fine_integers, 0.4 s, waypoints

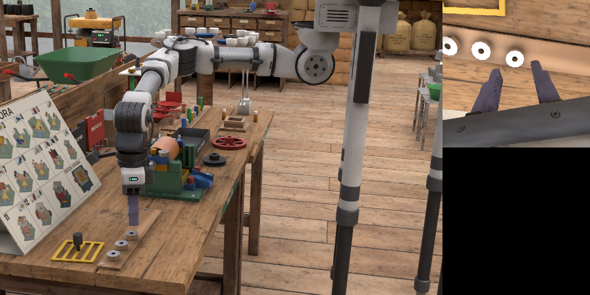R 592 466 865, 0 1 -100, 37 -93 -1, 40. Base. Camera 191 1586 1399, 17 -94 -30, -98 -19 2
59237,46616,86505,-30796,-5854,-45,3985,0,0,0

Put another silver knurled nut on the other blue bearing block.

59137,46673,83077,-30859,-5513,-50,3985,11,-12,-5
